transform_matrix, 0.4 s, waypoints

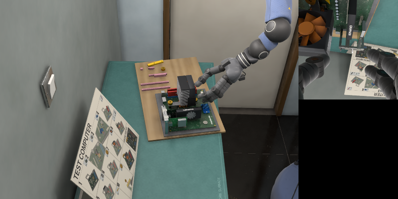R 739 96 995, 75 16 -64, -23 97 -3, 61, tips 0 -43 182, 15 41 183, -15 41 183. Base. Camera 830 1218 1939, 8 -74 -67, -100 -9 -3
matrix: -0.618 -0.228 0.753 0.739 -0.165 0.973 0.160 0.096 -0.769 -0.025 -0.639 0.995; gripper: 0.061; thumb: 0.000 -0.043 0.182; index: 0.015 0.041 0.183; middle: -0.015 0.041 0.183
base: 0.000 0.000 0.000

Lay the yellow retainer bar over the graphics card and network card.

gripper: 0.152; thumb: 0.000 -0.092 0.177; index: 0.015 0.090 0.178; middle: -0.015 0.090 0.178
base: 0.000 0.000 -0.001
